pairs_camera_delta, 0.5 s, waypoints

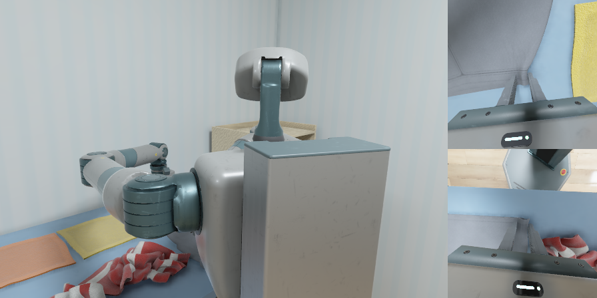R -46 347 967, 1 97 24, -78 16 -61, 31. L -268 260 1347, 2 97 24, -75 17 -64, 31. Base. Camera 563, 1 -98 -22

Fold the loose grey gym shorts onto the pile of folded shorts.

R: position x=+6 y=+1 z=+6 rotation rx=+0.1 ry=+0.1 rz=-0.2 grip=-17 | L: position x=+6 y=+2 z=+6 rotation rx=-0.2 ry=+0.1 rz=+0.4 grip=-16 | base forward=+0 left=+0 turn_left=+0.0
